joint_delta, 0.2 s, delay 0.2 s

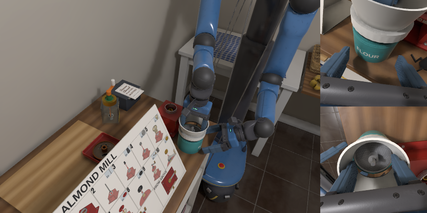R joints -40 44 59 0 -103 -165, 536 169 960, 0 0 -100, 42 -91 0, 70. L joints 27 -6 99 58 -78 100, 495 217 889, 58 -64 -50, -74 -67 0, 94. Torso joints 720. Base. Camera 1092 564 1628, -52 -55 -66, -76 65 6

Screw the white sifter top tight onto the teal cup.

R496468555492509502512 L500499502500500501500 B500500500
